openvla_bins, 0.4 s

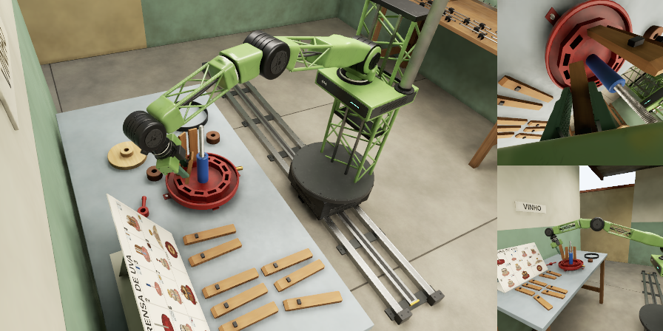R -198 18 1207, 33 46 82, 0 -87 49, 29. Base. Camera 1819, 7 -71 -70

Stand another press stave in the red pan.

92 118 141 90 96 56 36 128 128 128
